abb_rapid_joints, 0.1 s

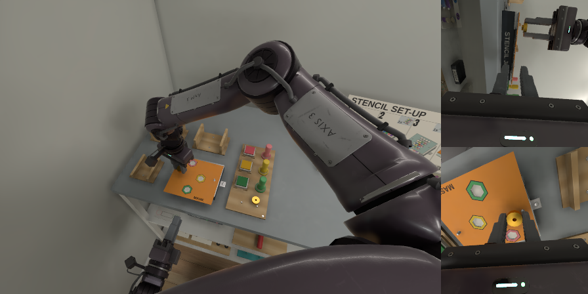R joints 95 -3 -131 65 -53 21 -147, 540 -3 930, 0 0 -100, 76 65 0, 25. L joints -23 29 -43 94 20 31 104, 367 46 893, 83 -56 1, -1 1 100, 18. Torso joints 849. Base. Head -18 52. Camera 127 -21 1553, 58 -19 -79, -31 -95 0
T_ROB_R: MoveAbsJ [94.8,-3.4,-131.0,64.5,-53.5,21.0,-147.3], vmax, fine, tool0;
T_ROB_R: g_MoveTo 25.2;
T_ROB_L: MoveAbsJ [-23.0,29.5,-43.5,94.2,19.8,30.6,103.5], vmax, fine, tool0;
T_ROB_L: g_MoveTo 18.4;
Set_torso [849.4];
Set_base [0.0,0.0,0.0];
Set_head [-18.0,52.1];

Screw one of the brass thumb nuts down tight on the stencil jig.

T_ROB_R: MoveAbsJ [94.1,-6.7,-133.5,59.9,-51.5,24.1,-154.3], vmax, fine, tool0;
T_ROB_R: g_MoveTo 17.4;
T_ROB_L: MoveAbsJ [-23.0,29.5,-43.5,94.2,19.8,30.7,103.5], vmax, fine, tool0;
